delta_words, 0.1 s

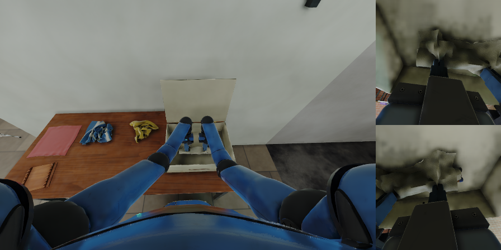R 122 822 402, 1 94 -35, 100 0 3, 2. L -9 823 398, 1 94 -34, 100 0 4, 2. Base. Camera 901, 0 80 60, 100 0 0

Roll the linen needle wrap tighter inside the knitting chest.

R left 1 down 1 away 12 tipaway 0 open 1 L left 1 away 12 tipaway 0 close 2 B500500500
